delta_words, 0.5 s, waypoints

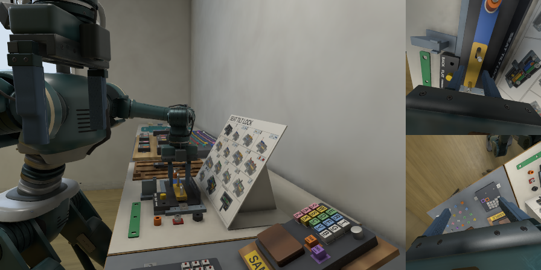R -157 35 304, 0 100 0, 9 0 100, 110. L -74 270 785, 0 100 -1, 97 0 23, 41. Base. Camera 332, 0 15 99, 100 -1 0

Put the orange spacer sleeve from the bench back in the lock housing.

R right 0 L left 20 up 42 near 79 close 9
